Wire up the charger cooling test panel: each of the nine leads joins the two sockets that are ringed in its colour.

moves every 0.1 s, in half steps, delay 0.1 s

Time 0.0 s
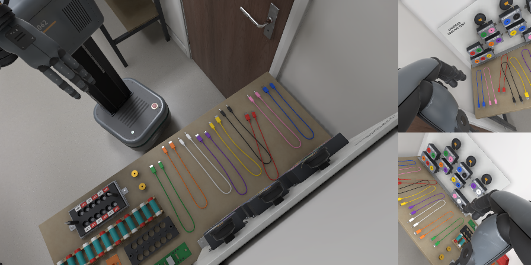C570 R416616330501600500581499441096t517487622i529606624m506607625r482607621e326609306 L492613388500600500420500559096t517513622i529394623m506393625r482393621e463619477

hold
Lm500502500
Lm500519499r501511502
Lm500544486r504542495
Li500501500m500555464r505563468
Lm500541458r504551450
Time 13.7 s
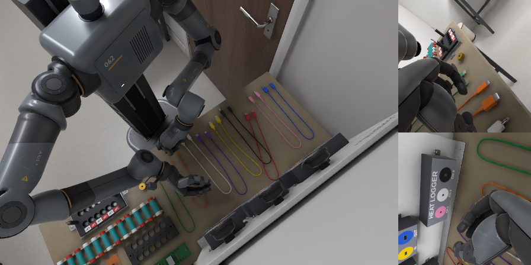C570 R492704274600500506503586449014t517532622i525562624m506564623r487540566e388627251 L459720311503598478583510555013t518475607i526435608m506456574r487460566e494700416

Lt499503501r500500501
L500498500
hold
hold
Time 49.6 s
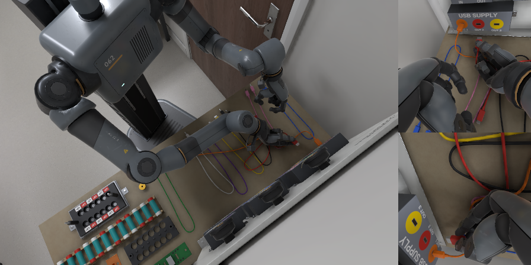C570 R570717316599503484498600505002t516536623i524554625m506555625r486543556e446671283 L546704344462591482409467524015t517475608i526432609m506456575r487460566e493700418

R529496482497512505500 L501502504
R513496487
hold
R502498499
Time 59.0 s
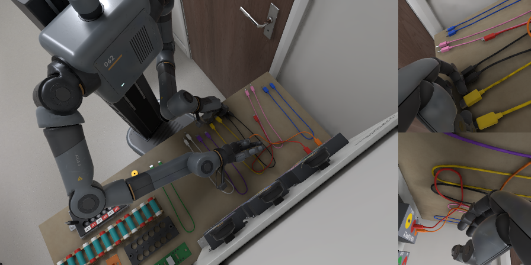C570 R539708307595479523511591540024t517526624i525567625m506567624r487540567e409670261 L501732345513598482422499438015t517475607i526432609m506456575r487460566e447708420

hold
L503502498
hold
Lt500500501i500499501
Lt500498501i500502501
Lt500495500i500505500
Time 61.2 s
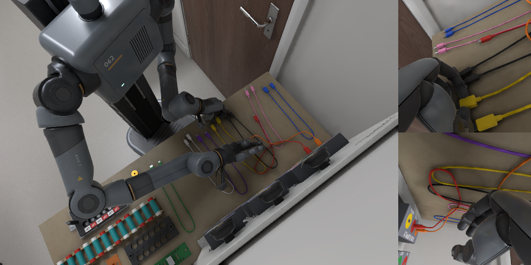C570 R539707306595479523511591540024t517526624i525567625m506567624r487540567e409670261 L502732344512598482422499438003t516469606i525442608m506456567r487460560e447708418

L500482500m500500497r500499498
L502466499500502500500
R497500500500498500500 L505452496498506501500
R485498497496490495500 L518448488490522503500t503490497m500499499r500499499e525502503
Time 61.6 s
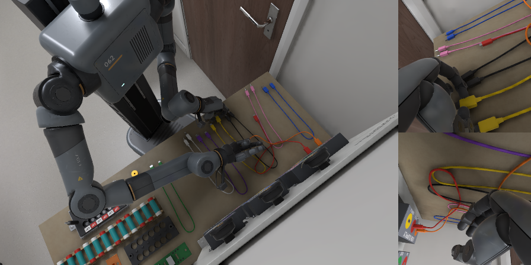C570 R539708307595479523511591540024t517526624i525567625m506567624r487540567e409670261 L502728344512598482421499438003t516469606i525442609m506456564r487458557e448708417

R470498491493478491500 L534452478484542505500
R450498486488464484500 L549460469478562507500
R437496481483452478500 L559468461472574510500e575498550
R430496482481446476500 L558470457473578508500e591492550
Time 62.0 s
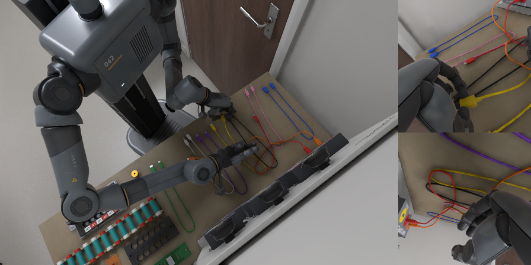C570 R532707305589474539511592536024t517526624i525567625m506567624r487540567e405666258 L508718339501595470407490464003t516468607i525442609m506455563r486458556e454709420

R435494482483450478500 L553470458481578505500e585488530
R450496486488462482500 L543472461494576499500e585486507
R469498489493474488500e502482493 L533474464508574491500e592480491
R483498495495486494500e505488496 L525478465517574486500
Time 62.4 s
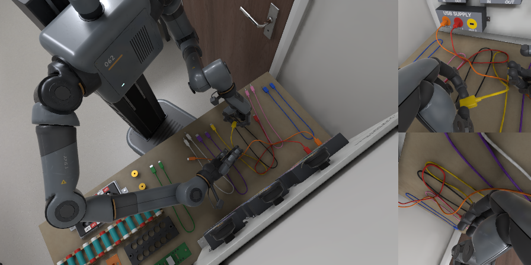C570 R518706303566469569514595529024t517526624i525567625m506567624r487540567e401659255 L518711330478591465404485522003t516468607i525442609m506455563r486457556e474706426

L524482466523572484500
L521480465525574483500
L518480468524574481500
L516480469524572481500
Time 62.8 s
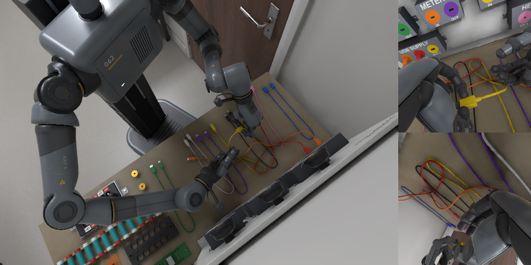C570 R516706302560469573515595528024t517526624i525567625m506567624r487540567e401658254 L523707323477597494428487568003t516468607i525442609m506455563r486457556e494699420

L513482472522564483500
L511488479516546488500
L506494488508528494500
L502496496503514498500
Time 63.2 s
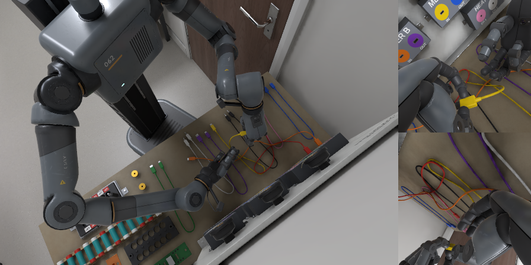C570 R516706302561469573515595528024t517526624i525567625m506567624r487540567e401658254 L527704317492598517464481591003t516468607i525442609m506455563r486457556e508690412

hold
hold
hold
R505500506
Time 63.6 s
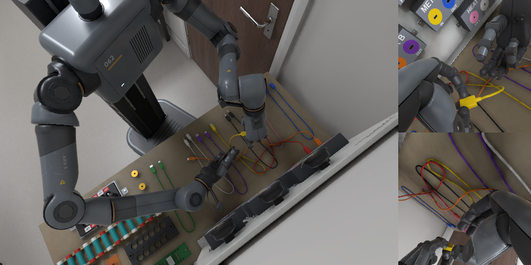C570 R516706302560469573515595528024t517526624i525567625m506567624r487540567e401658254 L527703317494598519470480593003t516468607i525442609m506455563r486457556e509688411

R510498515
R515496529500502500500
R519494541
R522492544499502498500
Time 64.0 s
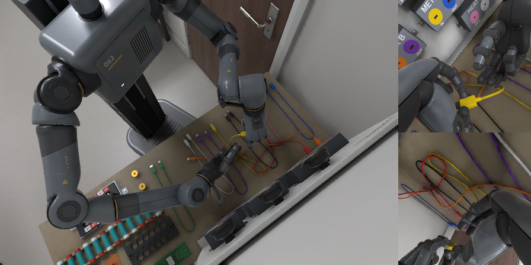C570 R518705307561469573515595528024t517526624i525567625m506567624r487540567e403659255 L527703317494598519470480593003t516468607i525442609m506455563r486457556e509688411

R521492539
R518492532500502500500
R513492523
R508494517
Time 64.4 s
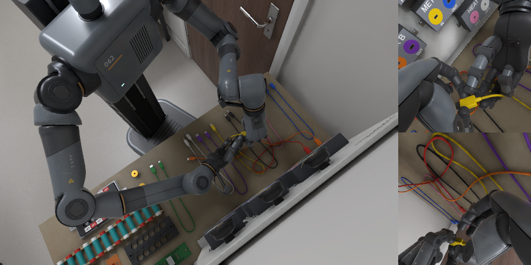C570 R522704315562469572516595527024t517526624i525567625m506567624r487540567e406661256 L527703317494598519470480593003t516468607i525442609m506455563r486457556e509689411

R505496509
hold
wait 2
Rt500505500i499494500m500495500
hold
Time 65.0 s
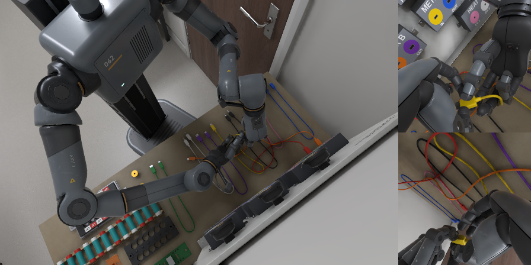C570 R523703316562469572516595527024t517526624i525567625m506567624r487540567e408661256 L527703317494598519470480593003t516468607i525442609m506455563r486457556e509689411

R500498500i499494500m500495500 Lt504491497
Rt500504500i499494500m500495500
Rt500504500i499494500m500495500
Rt500504500i499493499m500495500
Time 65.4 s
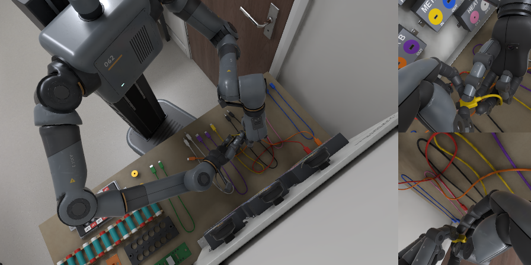C570 R523703316562469572516595527012t517532624i525560625m506561625r487540567e407661256 L527703317494598519470480593004t517468607i525442609m506455563r486457556e509689411

Rt500504500m500495500
Rt500499500i500499499m500495500
Rt500507498i500495498m500497498
Rt502523491i499487495m500490494r500500497
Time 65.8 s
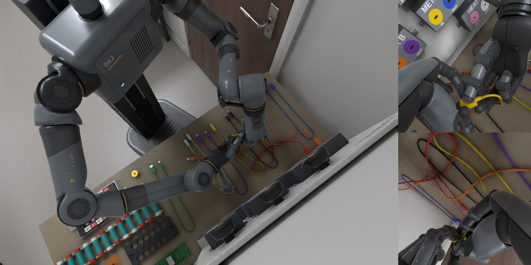C570 R523703316562469572516595527006t517533624i524557625m506556625r487540567e407661256 L527703317494598519470480593004t517468607i525442609m506455563r486457556e509688411

Rt505536483i498480492m500484491
Rt506539479i498478490m500482489r500500497
Rr500500497
Rr500500497
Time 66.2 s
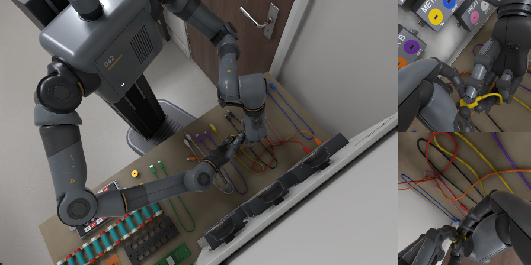C570 R523703316562469572516595527002t517536623i524555625m506555624r487540564e408661256 L527703317494598519470480593004t517469607i525442609m506455563r486457556e509688411

Ri498478490r500500497
Rt506538479m500482489r500500497
hold
Rt506539479i498477489m500481489r500501497
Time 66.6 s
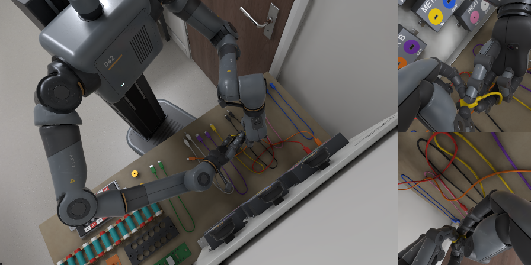C570 R523703316562469572516595527002t516536623i524556625m506555624r487540561e408661256 L527703317494598519470480593004t517469607i525442609m506455563r486457556e509688411

hold
hold
Rr500501498
hold
hold
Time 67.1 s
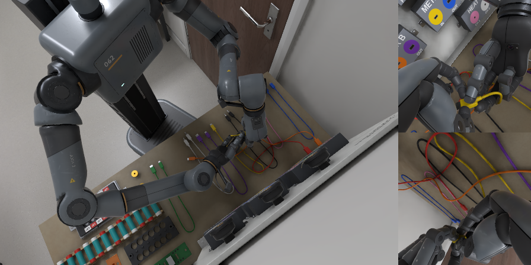C570 R523703316562469572516595527002t516536623i524555625m506555624r487542557e408661256 L527703317494598519470480593004t517469607i525442609m506455563r486457556e509688411

hold
Lt502495498i500505497
Lt500499500i500501500
Lt500501500i500499500
Lt500502500i500498500
R500498500 Lt500502500i500498500
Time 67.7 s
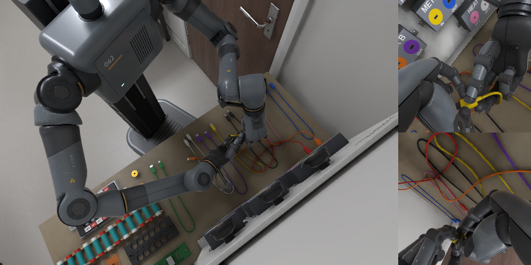C570 R523703316562469572516595527002t516536623i524555625m506555624r486542556e408661256 L527703317494598519470480593005t517470607i525441609m506455563r486457556e509688411

Lt500503500i500497500
Lt500508501i501491500m500501504r500501504
Lt500506501i500493500m500502507r500501505
Lt500502500m500502507r500500506
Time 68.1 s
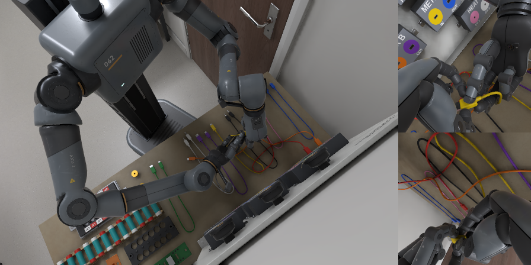C570 R523703316562469572516595527002t516536623i524555625m506555624r486542556e408661256 L527703317494598519470480593012t517474607i525437609m506455564r487458557e509689411

Lm500500506r500501506
L500498500m500499505r500501505
L500496500t500499500
L500486497
